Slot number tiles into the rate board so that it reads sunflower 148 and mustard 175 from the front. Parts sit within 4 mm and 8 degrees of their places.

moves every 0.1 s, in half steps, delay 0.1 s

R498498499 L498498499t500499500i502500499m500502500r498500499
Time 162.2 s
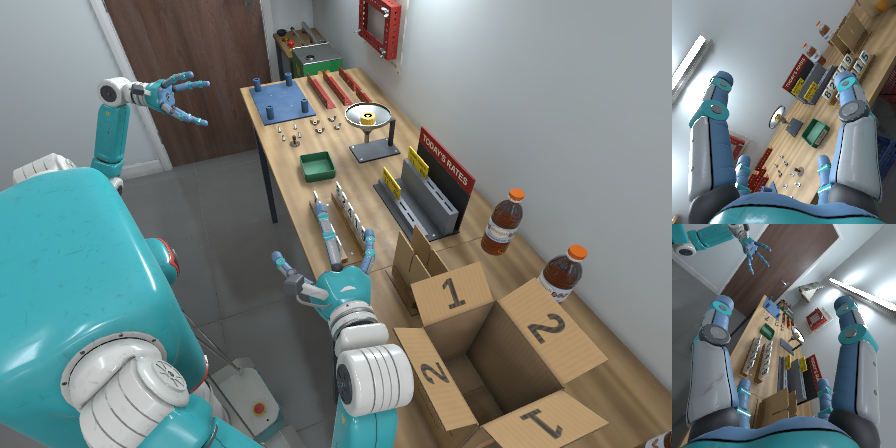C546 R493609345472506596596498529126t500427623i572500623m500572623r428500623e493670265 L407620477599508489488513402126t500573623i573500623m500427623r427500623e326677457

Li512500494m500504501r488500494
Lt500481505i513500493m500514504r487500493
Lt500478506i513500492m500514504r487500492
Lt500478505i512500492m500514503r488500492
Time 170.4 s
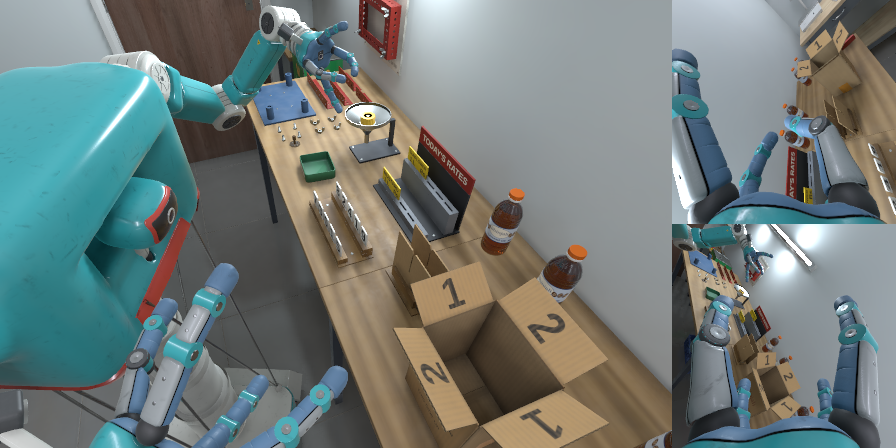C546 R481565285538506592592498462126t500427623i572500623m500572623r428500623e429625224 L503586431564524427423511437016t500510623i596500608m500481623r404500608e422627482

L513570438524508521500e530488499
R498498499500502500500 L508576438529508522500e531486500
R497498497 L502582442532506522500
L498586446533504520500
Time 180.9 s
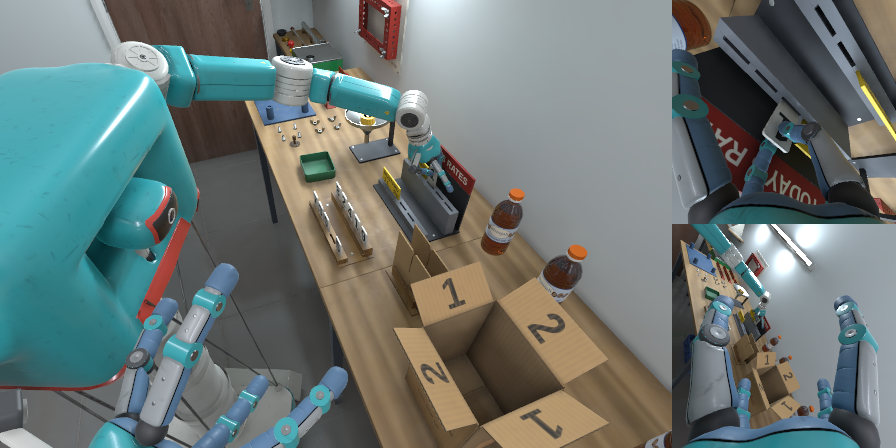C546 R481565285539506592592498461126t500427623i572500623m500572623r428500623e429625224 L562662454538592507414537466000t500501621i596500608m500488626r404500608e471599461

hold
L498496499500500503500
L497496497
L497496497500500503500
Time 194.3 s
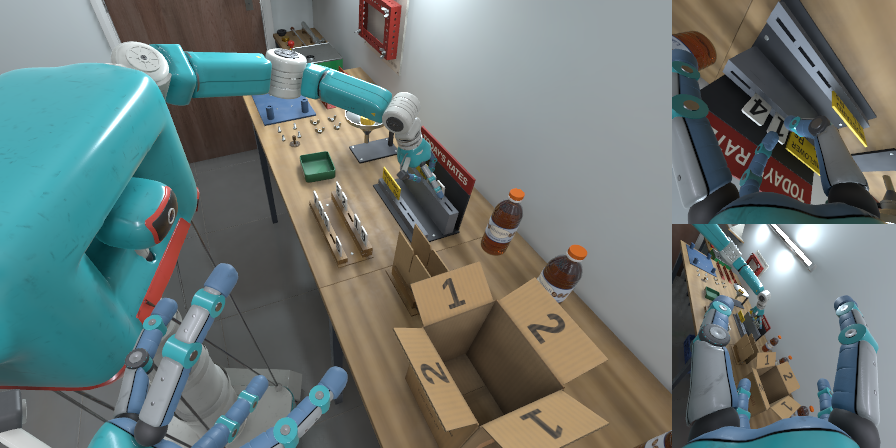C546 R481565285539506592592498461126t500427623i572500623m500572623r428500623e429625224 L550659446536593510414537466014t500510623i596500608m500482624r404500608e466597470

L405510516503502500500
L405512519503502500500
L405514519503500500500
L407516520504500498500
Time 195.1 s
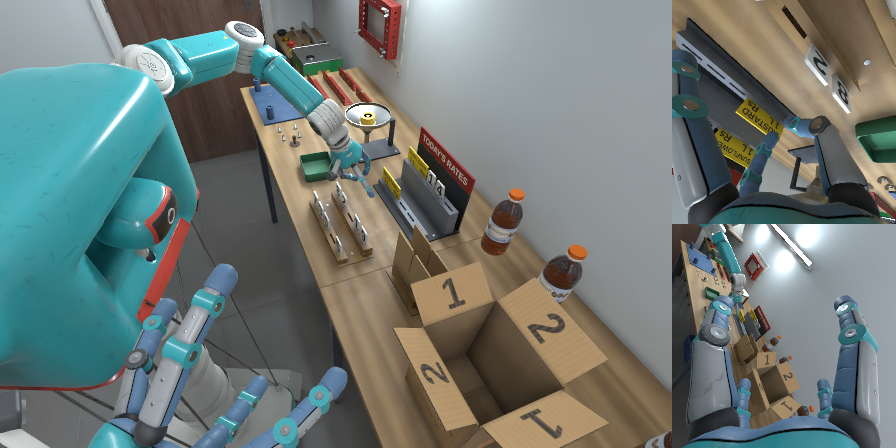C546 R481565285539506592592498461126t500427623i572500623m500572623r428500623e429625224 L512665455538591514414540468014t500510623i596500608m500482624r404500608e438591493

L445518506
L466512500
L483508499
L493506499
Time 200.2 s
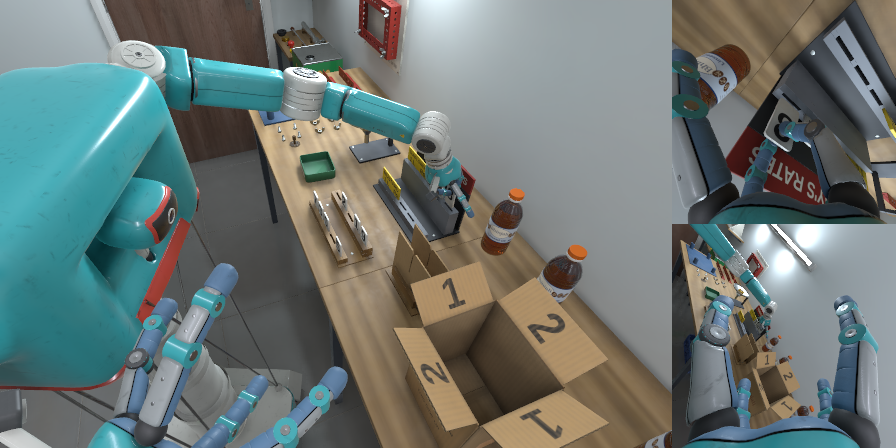C546 R481565285539506592592498461126t500427623i572500623m500572623r428500623e429625224 L569660431540591514415542469000t500502620i596500608m500489625r404500608e480598444

hold
hold
L503500503500498503500
L505502504500498506500
L504502501500500506500
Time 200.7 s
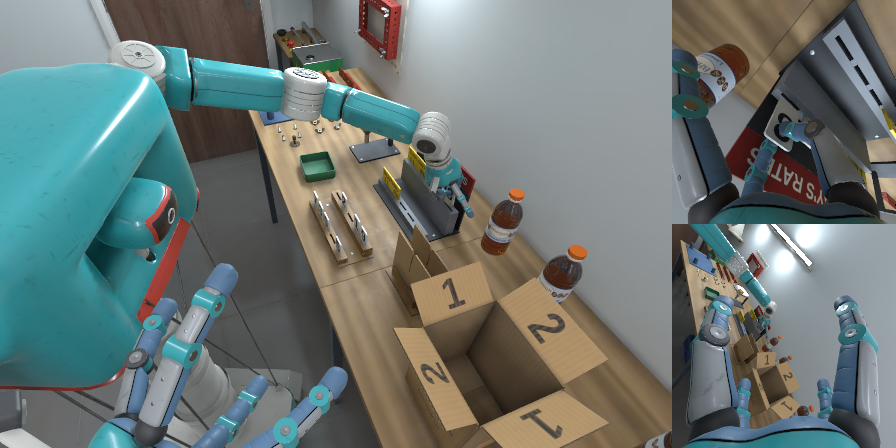C546 R481565285539506592592498461126t500427623i572500623m500572623r428500623e429625224 L569661432539591514415541468000t500502620i596500608m500489625r404500608e480598443

L502502501500500506500
L500500500
hold
hold
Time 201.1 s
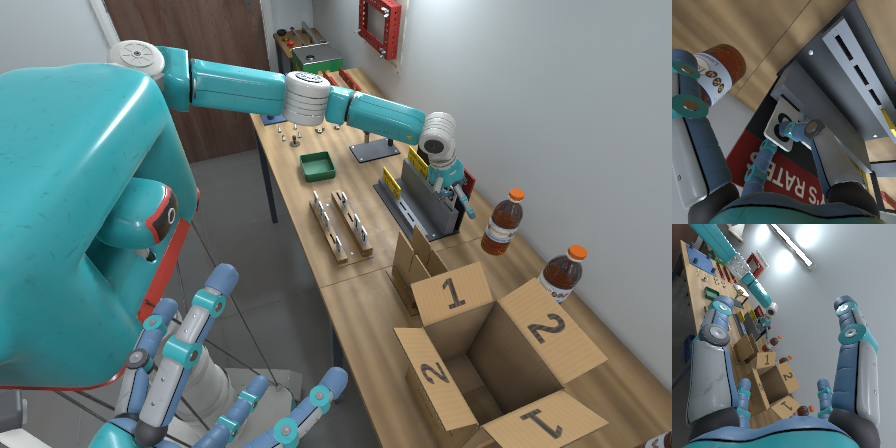C546 R481565285539506592592498461126t500427623i572500623m500572623r428500623e429625224 L570662432535592514413538468000t500502620i596500608m500489625r404500608e482598438

hold
hold
L499498502502498501500
L499500502
L498502499
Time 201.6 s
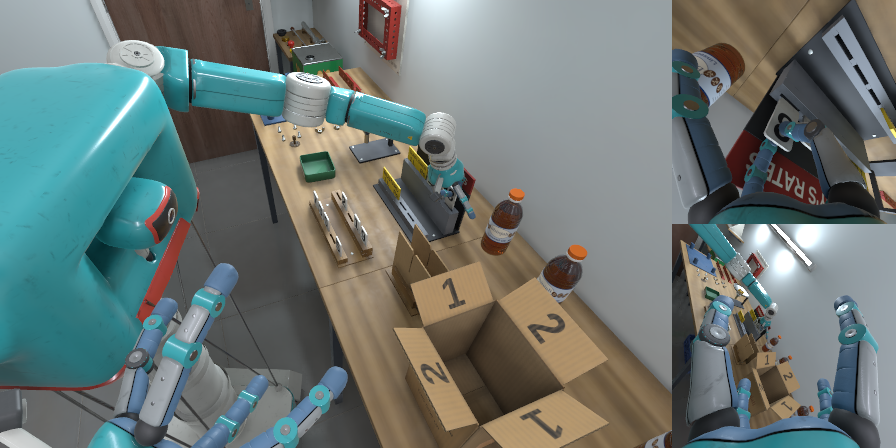C546 R481565285539506592592498461126t500427623i572500623m500572623r428500623e429625224 L571662432535593515413538468000t500502620i596500608m500489625r404500608e482597437

L498506499
L497508500
L497508500
L497508500
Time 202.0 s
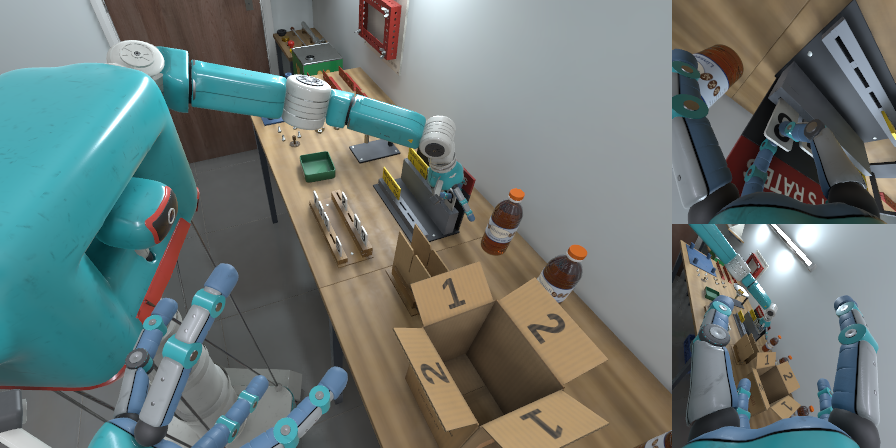C546 R481565285539506592592498461126t500427623i572500623m500572623r428500623e429625224 L570664432535593515413538468000t500502620i596500608m500489625r404500608e482598435

L498508499
L500508500
L499506502
L497504500
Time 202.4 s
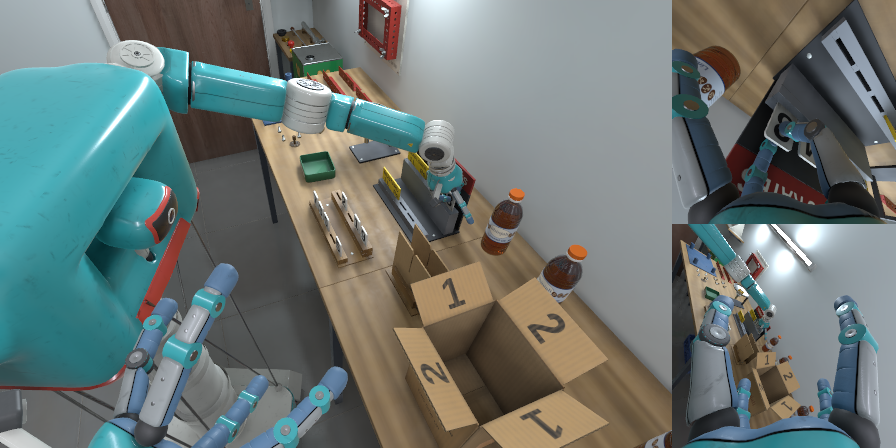C546 R481565285539506592592498461126t500427623i572500623m500572623r428500623e429625224 L571666432535593515413538468000t500502620i596500608m500489625r404500608e482599433

hold
hold
hold
Lt500510503m500494500
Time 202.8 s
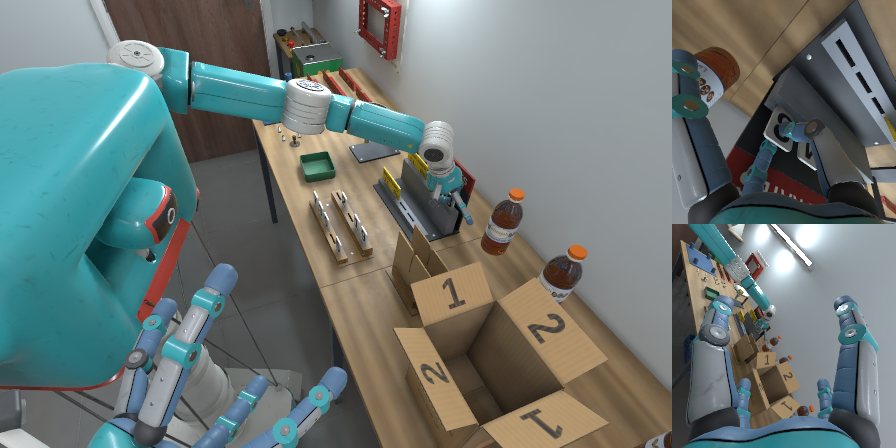C546 R481565285539506592592498461126t500427623i572500623m500572623r428500623e429625224 L570667432535592515413538468000t500502620i596500608m500489625r404500608e482599433

Lt500512502
Lt500511502m500494500
Lt500504501m500495500
Lt500499501
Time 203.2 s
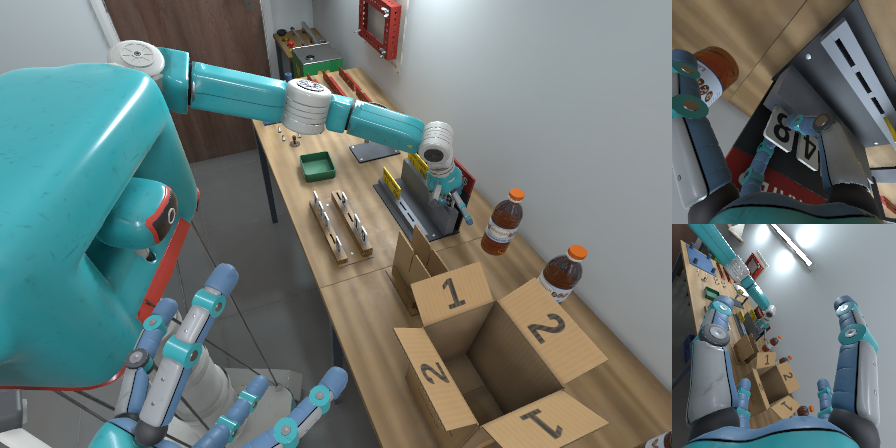C546 R481565285539506592592498461126t500427623i572500623m500572623r428500623e429625224 L570667432535593515413538468014t500512622i596500608m500485624r404500608e482599433

Lt500497501m500498499
hold
Lt500498500
hold
hold
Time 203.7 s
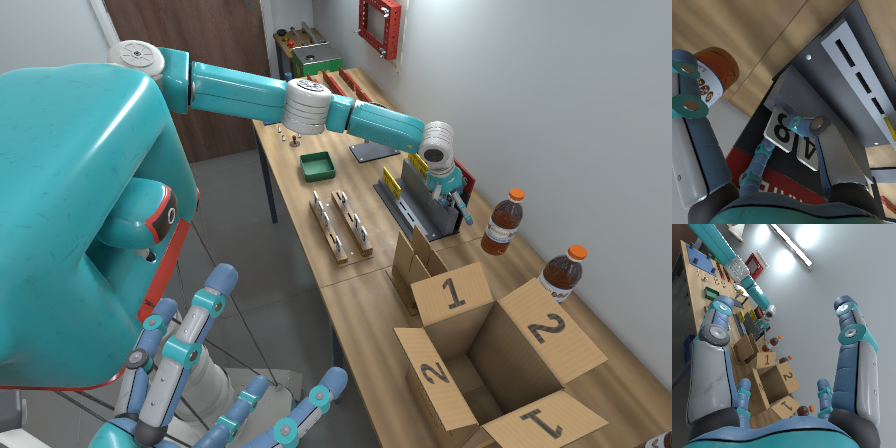C546 R481565285539506592592498461126t500427623i572500623m500572623r428500623e429625224 L570667432535593515413538468015t500510623i596500608m500482623r404500608e482599433

L493466499
L484442500
L460456500
L439484498e465510588
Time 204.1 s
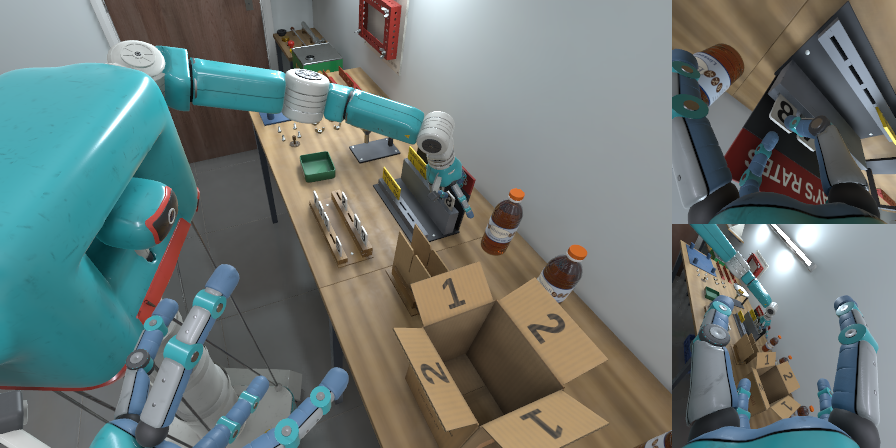C546 R481565285539506592592499461126t500427623i572500623m500572623r428500623e429625224 L569661432535592516413538468015t500510623i596500608m500482623r404500608e481597440

L425498499
L413502497497502500500
L402506495494502500500
L399510493493502499500
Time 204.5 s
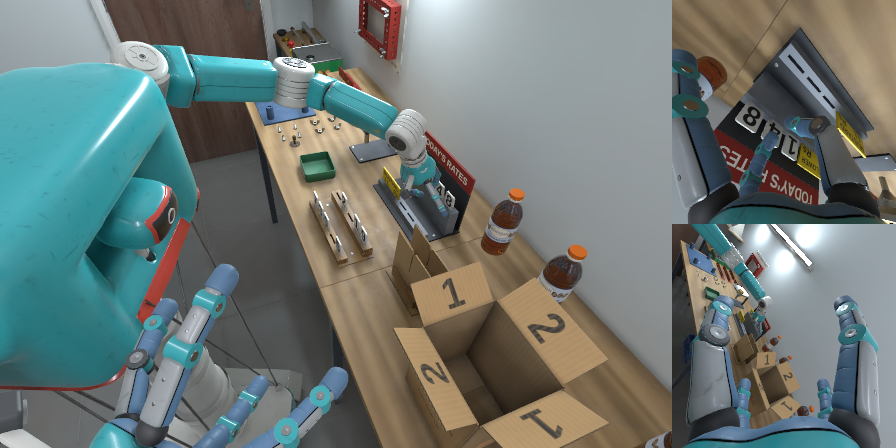C546 R481565285539506592592498461126t500427623i572500623m500572623r428500623e429625224 L550660432535593515413538468015t500510623i596500608m500482623r404500608e472599460

L400514488491502498500
L401518484491502498500
L405518479493502499500
L407522476494502500500
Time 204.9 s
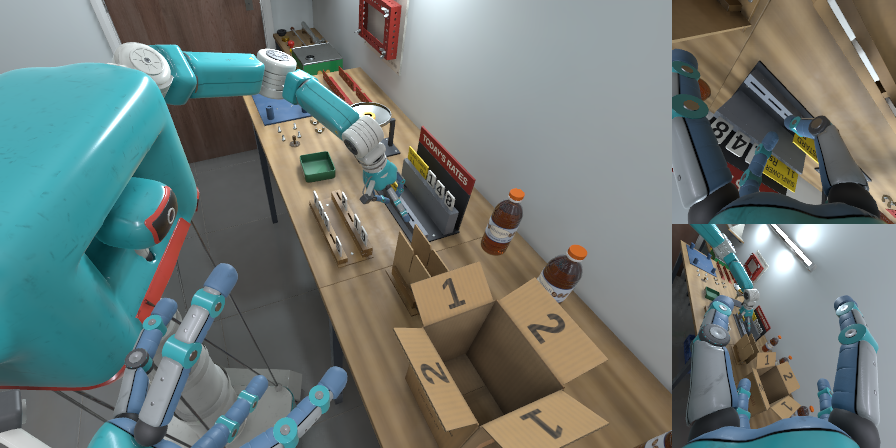C546 R481565285539506592592498461126t500427623i572500623m500572623r428500623e429625224 L528664429537593509414537466015t500510623i596500608m500482623r404500608e460601475

L413524476496502499500
L429522479497500500500
L448518484
L469514490
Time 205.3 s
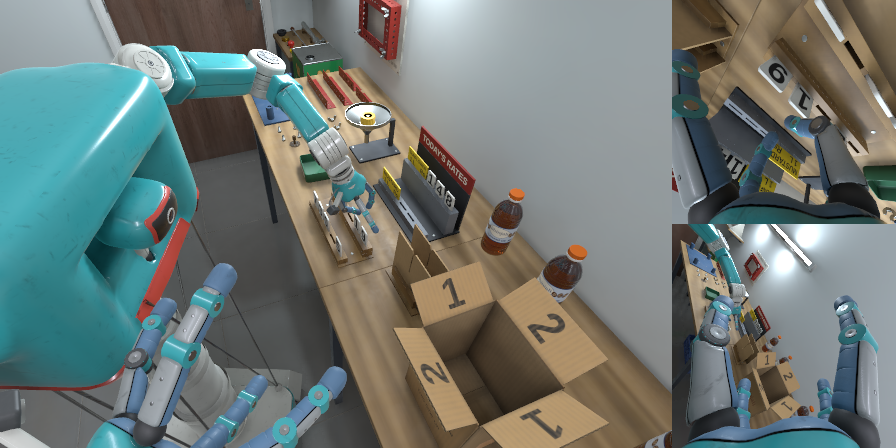C546 R481564285539506592592498461126t500427623i572500623m500572623r428500623e429625224 L511669425537593506414537466015t500510623i596500608m500482623r404500608e452604480

L485508496
L493504496
L496502499
hold
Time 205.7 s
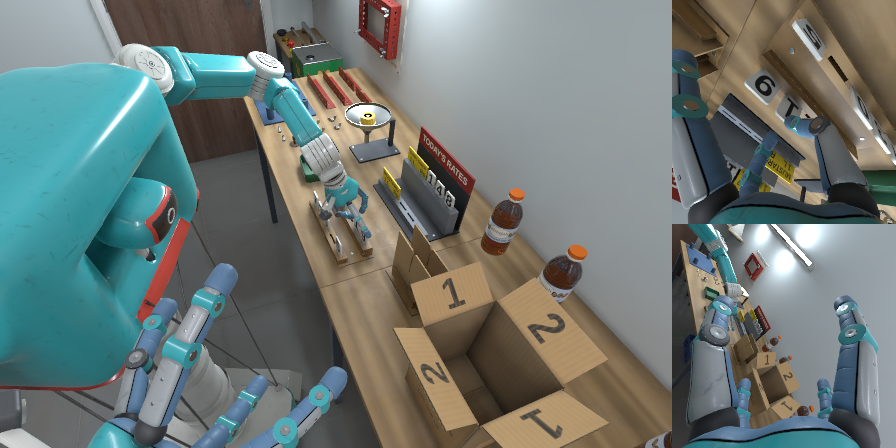C546 R481565285539506592592498461126t500427623i572500623m500572623r428500623e429625224 L508671424537593506413536466015t500510623i596500608m500482623r404500608e451605481

hold
L502516501
L502532504
L500536503
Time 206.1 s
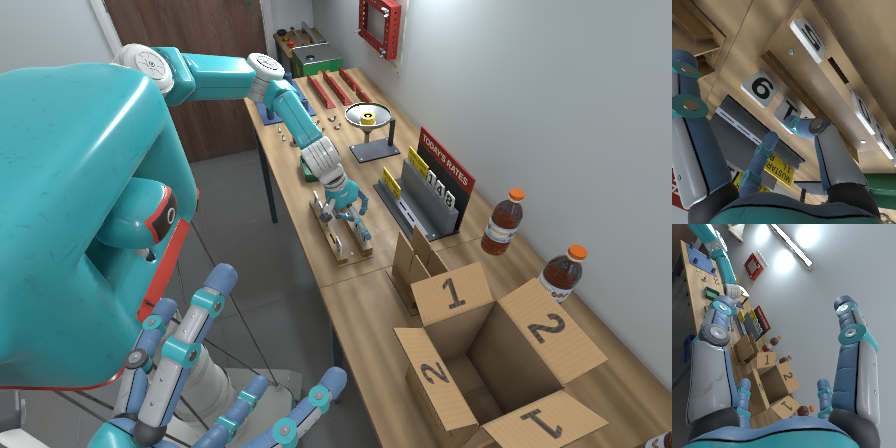C546 R481565285539506592592498461126t500427623i572500623m500572623r428500623e429625224 L508674424537593506413536466015t500510623i596500608m500482623r404500608e451606480

L500528500e492524494
L498514499e493518496
Le497504500
hold
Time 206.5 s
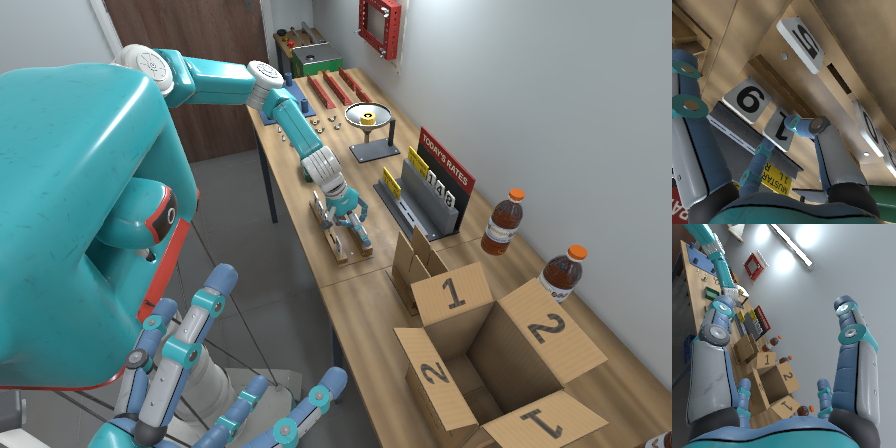C546 R481565285539506592592498461126t500427623i572500623m500572623r428500623e429625224 L508679424537593506413536466015t500510623i596500608m500482623r404500608e450611479

hold
Lt500491496m500506500
hold
Lt500493497m500506500
Lm500507499
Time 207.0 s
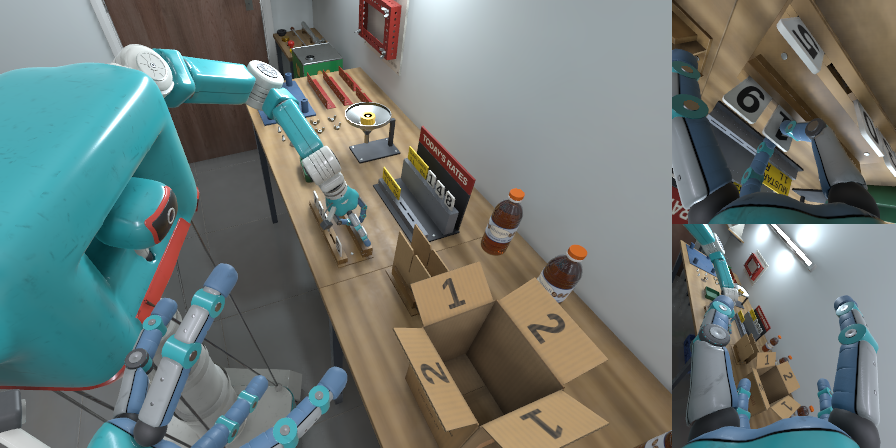C546 R481565285539506592592498461126t500427623i572500623m500572623r428500623e429625224 L508679424537593506413536466003t500502620i596500608m500486624r404500608e450610479

Lm500508498
Lt500498500m500508498
Lt500497499m500509497
Lt500496499
Lt500496499
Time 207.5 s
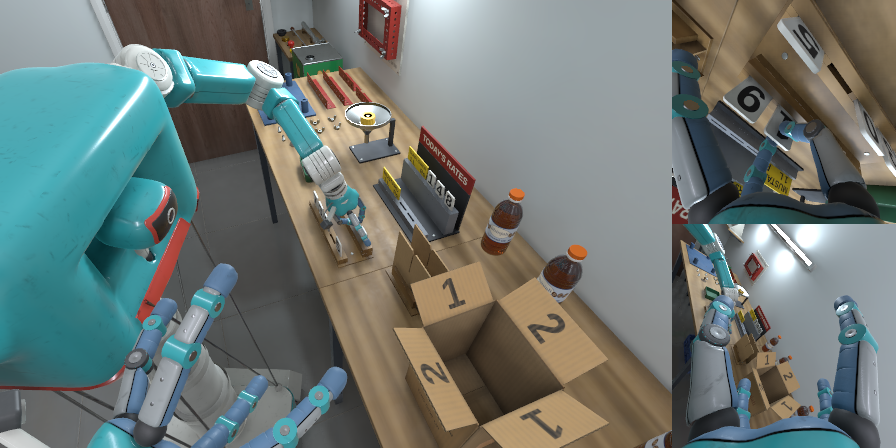C546 R481565285539506592592498461126t500427623i572500623m500572623r428500623e429625224 L508679424537593506413536466000t500502620i596500608m500489624r404500608e450610479

hold
Lt500496498
hold
L500494500
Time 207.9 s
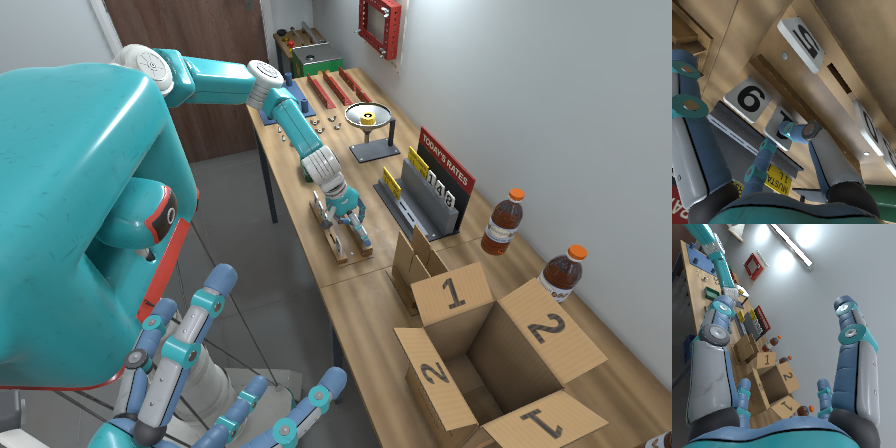C546 R481565285539506592592498461126t500427623i572500623m500572623r428500623e429625224 L508679424537593506413536466000t500501621i596500608m500489625r404500608e450610479

L502466501
L508438506
L535442524498500499500
L565460544
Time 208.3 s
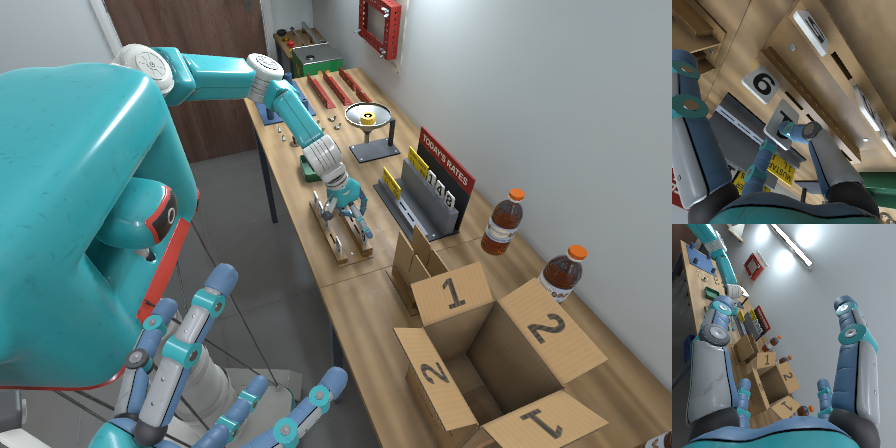C546 R481565285539506592592498461126t500427623i572500623m500572623r428500623e429625224 L510671425537593506413536466000t500501621i596500608m500488625r404500608e451607480

L583480557
L586492560500500497500
L586502560
L583508557
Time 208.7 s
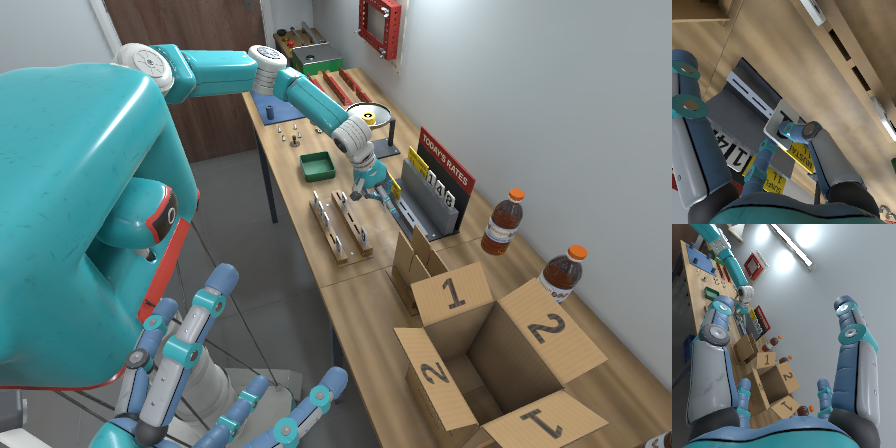C546 R481565285539506592592498461126t500427623i572500623m500572623r428500623e429625224 L529668437538592505414537465000t500501621i596500608m500488625r404500608e454601480

L565516544501500498500
L547522534
L524520518
L508514506
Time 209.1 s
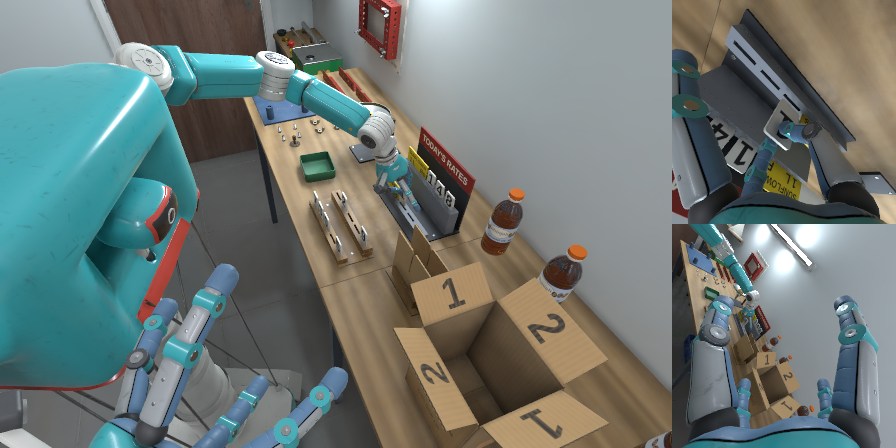C546 R481565285539506592592498461126t500427623i572500623m500572623r428500623e429625224 L542672446538592506414538465000t500501621i596500608m500488625r404500608e459603475

L500508503
hold
L498500499
hold
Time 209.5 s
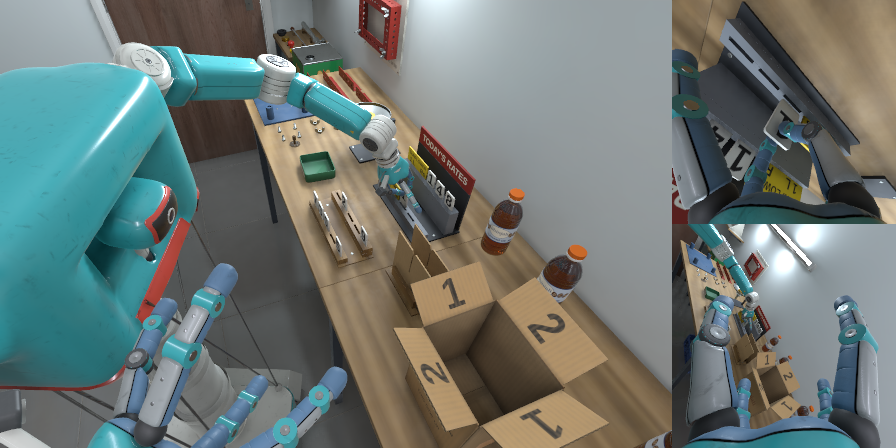C546 R481565285539506592592498461126t500427623i572500623m500572623r428500623e429625224 L543674447538592506414538466000t500501621i596500608m500488625r404500608e459604474

hold
hold
L500498500502500501500
L500498500500500503500
L500500500499498504500
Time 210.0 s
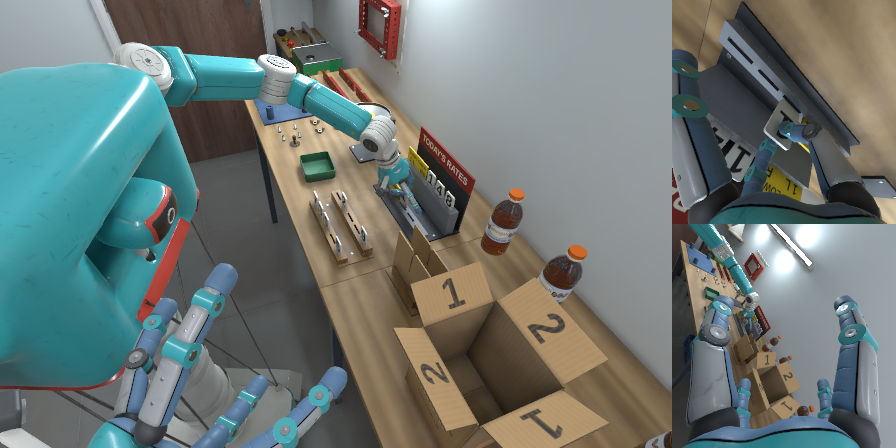C546 R481565285539506592592498461126t500427623i572500623m500572623r428500623e429625224 L543674446538592506414537466000t500501621i596500608m500488625r404500608e460604474

L502500501500498506500
hold
hold
hold
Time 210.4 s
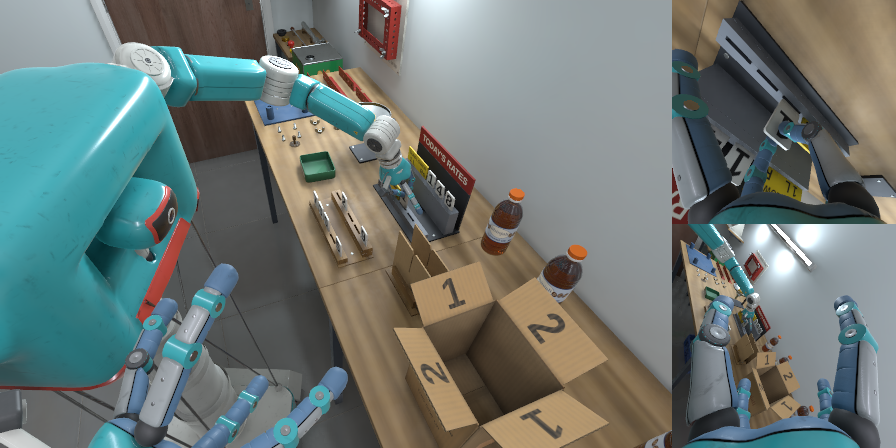C546 R481565285539506592592498461126t500427623i572500623m500572623r428500623e429625224 L543675447535594507413535465000t500501621i596500608m500488625r404500608e461604472

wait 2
L498498499
L498500499
L497504500
L497506500
L497508500
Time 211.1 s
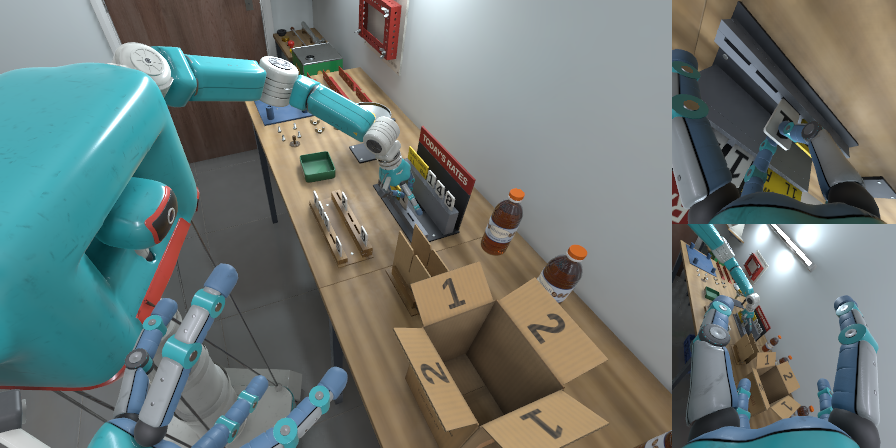C546 R481565285539506592592498461126t500427623i572500623m500572623r428500623e429625224 L543676447535593507413535465000t500501621i596500608m500488625r404500608e461604472

L497508500
L499508502
L499508502
L497508500
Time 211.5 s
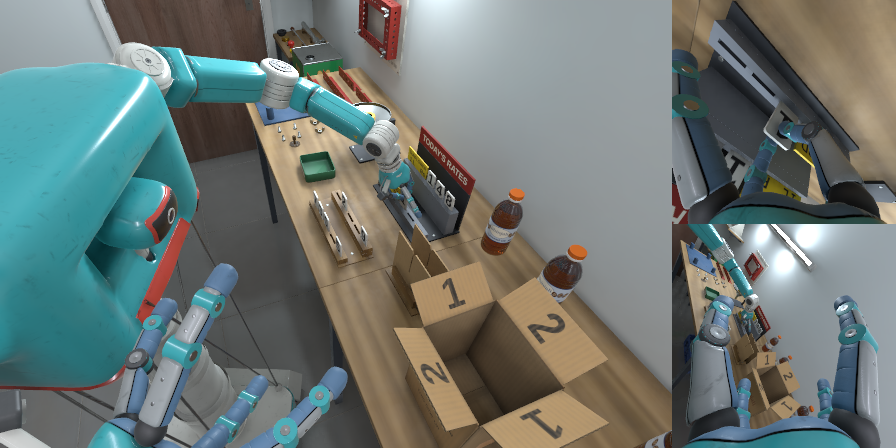C546 R481565285539506592592498461126t500427623i572500623m500572623r428500623e429625224 L543678447535594507413535465000t500501621i596500608m500488625r404500608e461605471

L498508499
hold
hold
L499498502
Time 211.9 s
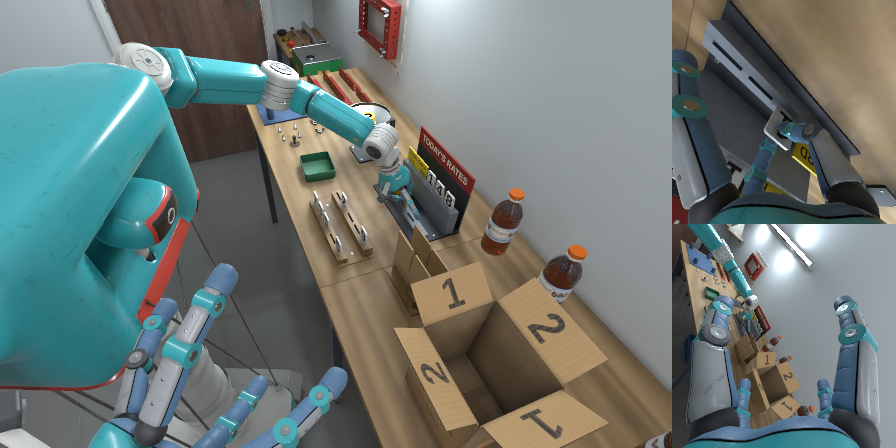C546 R481565285539506592592498461126t500427623i572500623m500572623r428500623e429625224 L543680446535593507413535465000t500501621i596500608m500488625r404500608e461606471

hold
hold
Lt500506500m500494500
Lt500509500
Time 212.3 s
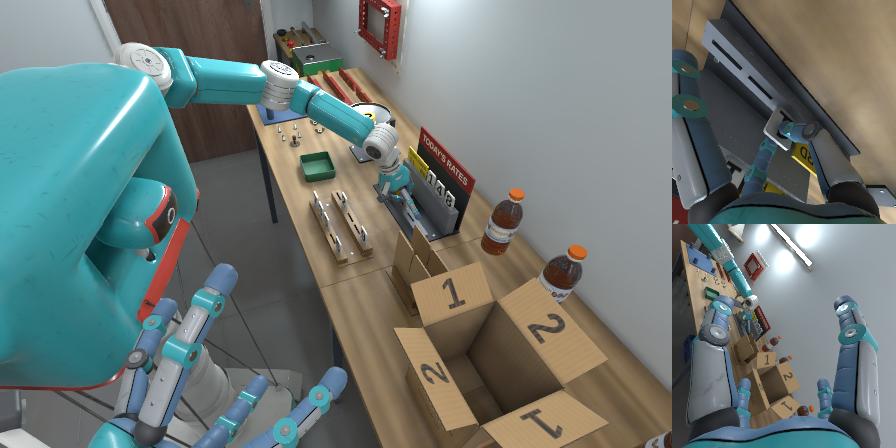C546 R481565285539506592592498461126t500427623i572500623m500572623r428500623e429625224 L543680447535593507413535465000t500502621i596500608m500488625r404500608e461606471

Lm500494500
Lt500504501m500495500
Lt500501502m500498499
hold
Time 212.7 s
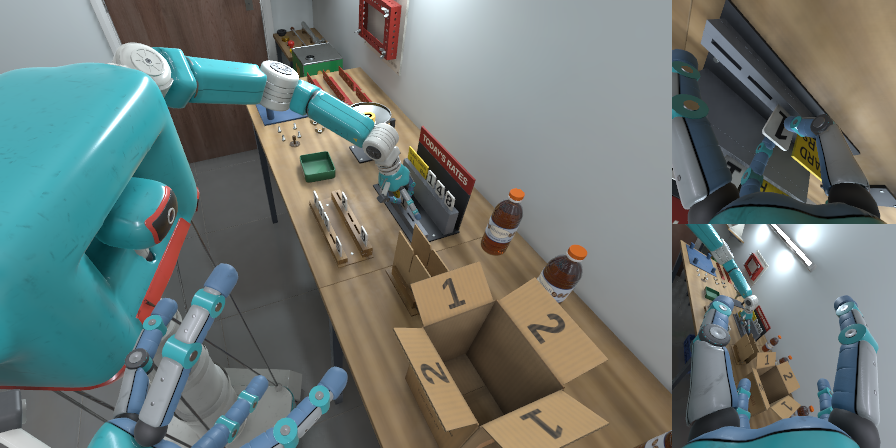C546 R481565285539506592592498461126t500427623i572500623m500572623r428500623e429625224 L543680447535594507413535465014t500510622i596500608m500482625r404500608e461606471

Lm500500499
hold
hold
L498464499
L490434499
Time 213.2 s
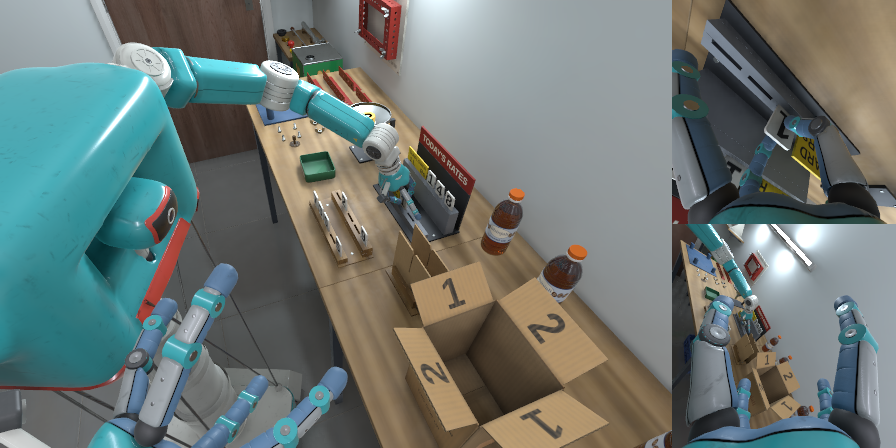C546 R481565285539506592592498461126t500427623i572500623m500572623r428500623e429625224 L543679447535594507413535465014t500510623i596500608m500482623r404500608e461606471

L458438503
L422460505
L403478507
L397490507502502501500
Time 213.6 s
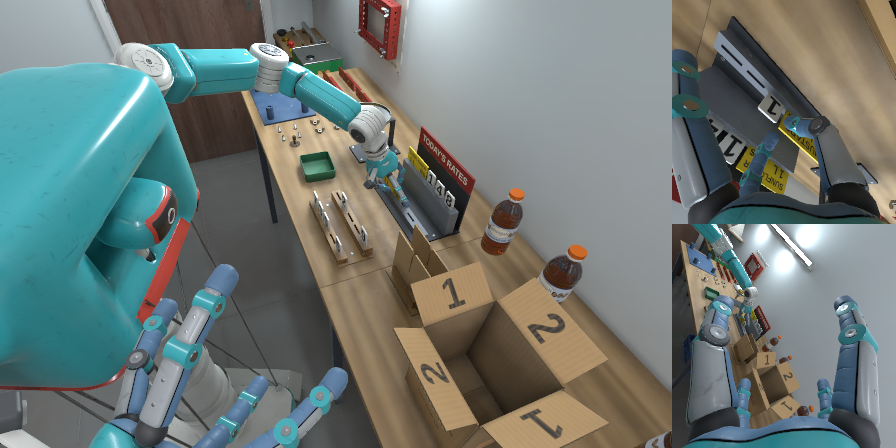C546 R481565285539506592592498461126t500427623i572500623m500572623r428500623e429625224 L531668447535593507413535465014t500510623i596500608m500482623r404500608e455600480

L397498507504502501500
L395500506504500501500
L397502507504500501500
L399506508504502501500
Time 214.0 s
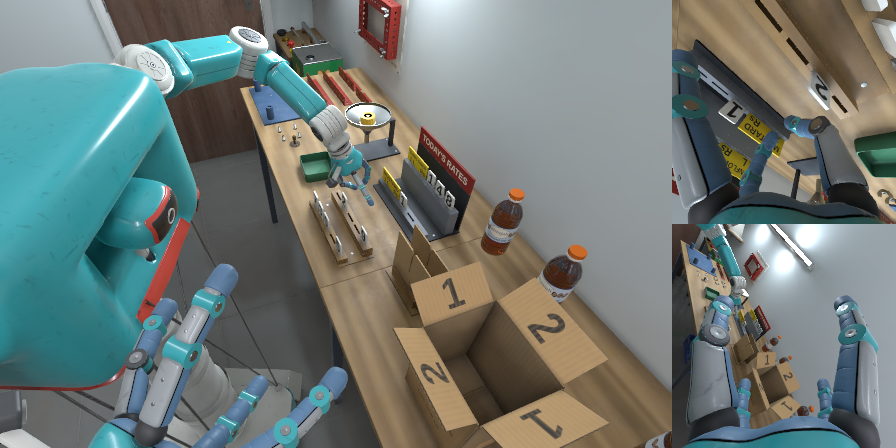C546 R481565285539506592592498461126t500427623i572500623m500572623r428500623e429625224 L508668449535593509413536466014t500510623i596500608m500482623r404500608e442594490

L400510510504502501500
L403512509504500501500
L418514507
L439516504
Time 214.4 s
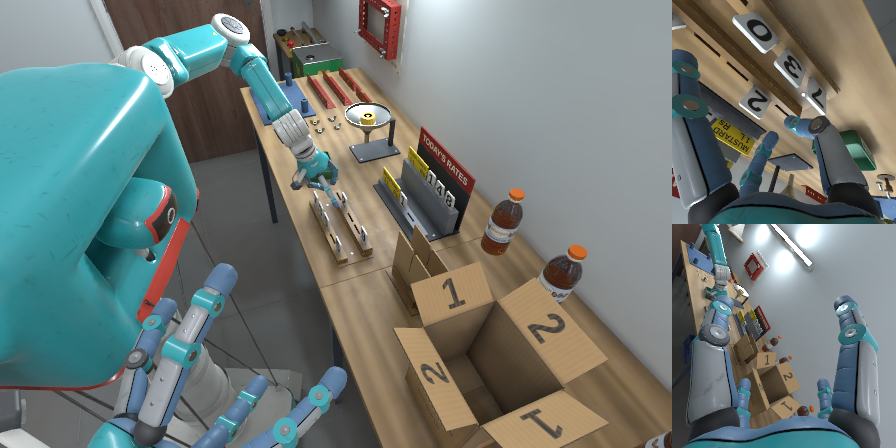C546 R481565285539506592592498461126t500427623i572500623m500572623r428500623e429625224 L487671451534593512413537468014t500510623i596500608m500482623r404500608e430589496

L464512499
L481508497
L491506498
L496502499
